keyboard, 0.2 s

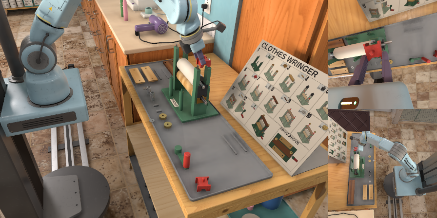R 129 389 820, 40 91 13, 32 0 -95, 33. Base. Camera 644, 0 58 81, 100 -1 0

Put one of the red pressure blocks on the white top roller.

> a1 f13 x10
